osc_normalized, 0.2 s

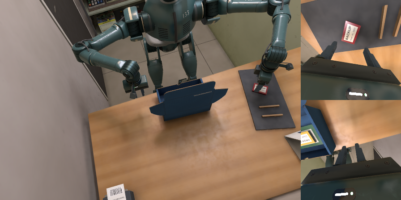R 430 -259 122, 0 0 -100, 3 -100 0, 26. L 489 341 77, -1 0 -100, 85 -52 0, 82. Base. Camera 960 -185 971, -49 -3 -87, 18 98 -13

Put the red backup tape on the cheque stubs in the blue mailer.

[0.000, 0.000, 0.000, 0.000, 0.000, 0.000, 0.52, 0.032, 0.122, -0.043, -0.007, 0.011, -0.073, -0.49, 0.000, 0.000, 0.000]
